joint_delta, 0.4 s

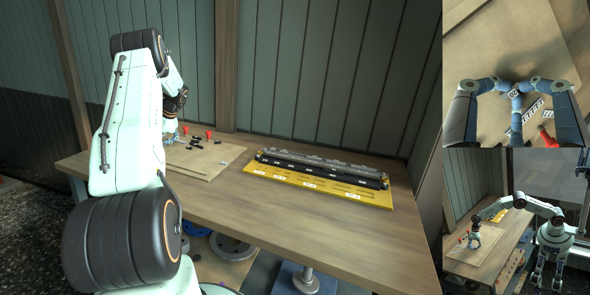R joints 60 45 69 39 50 -11, 402 -551 15, 42 -6 -90, 31 -93 21, 16, tips 0 -17 133, 12 7 133, -14 9 132. Torso joints 166. Base. Camera -267 171 414, 43 -81 -40, -88 -47 0

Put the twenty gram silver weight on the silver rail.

R540460505492552483485t500503499i497498498m503497498
